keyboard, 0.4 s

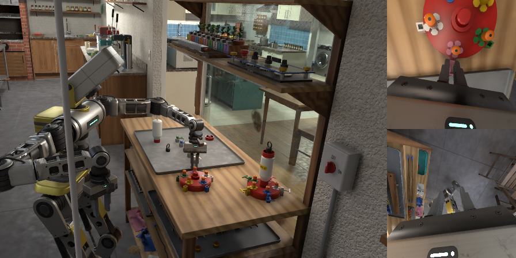R -289 695 1008, 0 100 0, -63 0 -78, 37. L 43 750 1492, 1 98 -22, -100 0 -5, 11. Base. Camera 796, 2 35 94, 100 -5 0

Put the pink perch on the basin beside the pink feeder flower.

L> f1 z12
